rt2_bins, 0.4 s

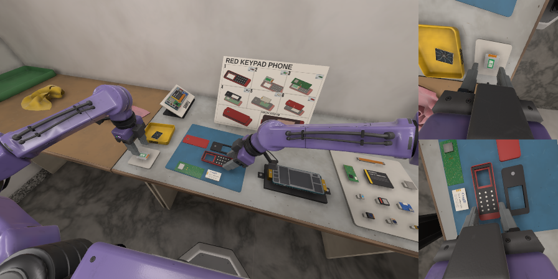R 451 0 30, 8 49 -87, 99 -16 0, 47. L 427 346 61, -1 0 -100, -100 9 1, 45. Base. Head 11 48. Camera 128 15 503, 65 13 -75, 19 -98 0

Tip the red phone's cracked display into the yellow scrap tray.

0 128 128 126 128 128 130 99 128 128 128 128 127 128 134 128 128 128 128 128
